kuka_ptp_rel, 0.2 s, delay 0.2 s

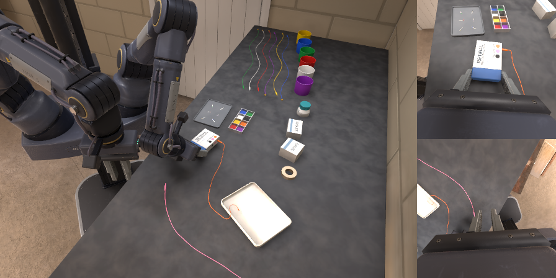R joints -40 48 -11 66 -10 77 56, 506 47 203, 0 0 -100, -36 -93 0, 20. L joints -2 46 4 110 -56 78 -10, 355 293 36, -34 62 -71, 88 48 0, 65. Torso joints 499. Camera 962 63 728, -64 29 -71, 42 91 0

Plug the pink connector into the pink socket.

R: PTP_REL {A1 -0.88, A2 1.33, A3 0.16, A4 1.74, A5 0.15, A6 -2.70, A7 1.54}
L: PTP_REL {A1 -4.19, A2 -1.77, A3 2.32, A4 6.33, A5 -4.30, A6 -1.01, A7 -0.92}
L: GRIP(55.0)
